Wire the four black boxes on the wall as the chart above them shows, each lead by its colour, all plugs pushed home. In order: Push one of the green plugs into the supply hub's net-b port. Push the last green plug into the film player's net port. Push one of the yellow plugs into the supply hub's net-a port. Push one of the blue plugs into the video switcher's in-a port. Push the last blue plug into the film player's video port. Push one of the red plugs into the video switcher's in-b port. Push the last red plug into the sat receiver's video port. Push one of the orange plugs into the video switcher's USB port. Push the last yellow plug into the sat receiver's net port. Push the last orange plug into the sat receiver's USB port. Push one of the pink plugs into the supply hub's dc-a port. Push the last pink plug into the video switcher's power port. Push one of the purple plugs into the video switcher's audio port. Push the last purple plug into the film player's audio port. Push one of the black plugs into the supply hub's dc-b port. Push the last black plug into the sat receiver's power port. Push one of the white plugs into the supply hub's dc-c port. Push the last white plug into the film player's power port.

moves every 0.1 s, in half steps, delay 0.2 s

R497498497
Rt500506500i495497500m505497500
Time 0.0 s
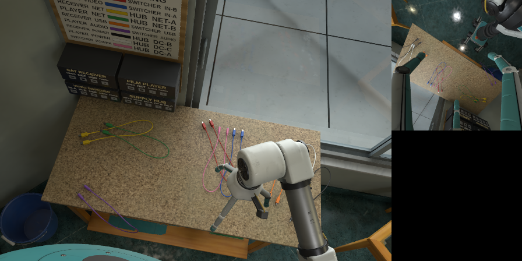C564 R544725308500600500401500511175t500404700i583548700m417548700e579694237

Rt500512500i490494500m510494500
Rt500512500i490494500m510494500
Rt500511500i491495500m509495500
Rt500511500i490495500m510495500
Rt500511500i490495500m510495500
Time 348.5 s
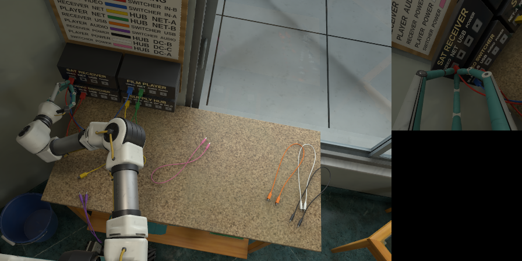C564 R397780433516531594492595470006t500487699i507503699m494504699e466716349

Re501510501
R503496508e507518501
R503496511e507522501
R506494514e510520501
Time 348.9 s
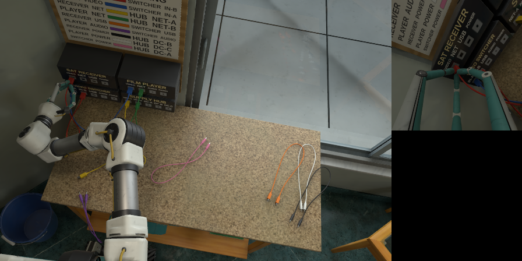C564 R397780433516530594492595471006t500487699i507503699m494503699e466717349

R506492517e507518501
R508494521
R508496521
R510496522
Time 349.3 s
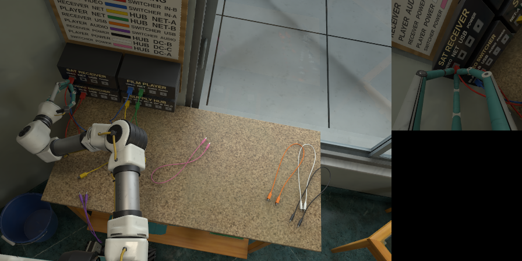C564 R397779434516530594492595471005t500487699i506503698m493503699e467720349

hold
hold
hold
R506496514t500499500i506504501m493505501
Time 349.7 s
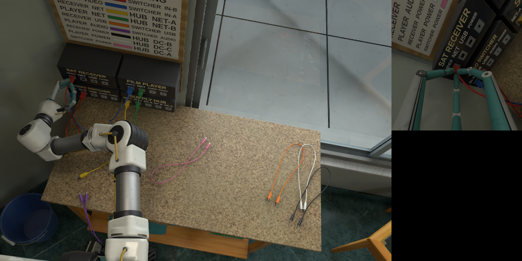C564 R398779435516531594492595470005t500487699i507503698m494503699e468721349

R506496511i508506502m491506501
R506496505t500498500i509506502m490506501
R503496497t500499500i509504502m490504502
R499492486i508503503m497501501
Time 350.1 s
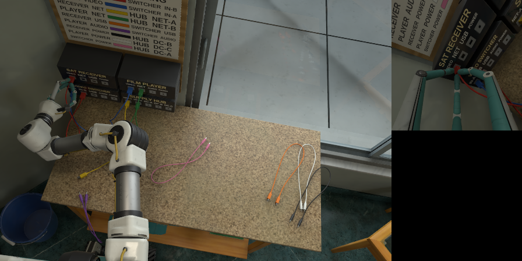C564 R398779435516530594492595471009t500486699i508506698m493506698e468721349

R493486469501500499500i500499500m502499500
R488476451i497498500m503498500
R484468437
R484460423
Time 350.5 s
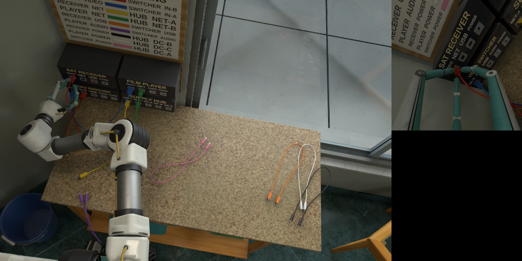C564 R398778434516530594492595471022t500485699i517510700m484509700e469720349

R483454414
R483450412
R482454416e489476501
R484462431
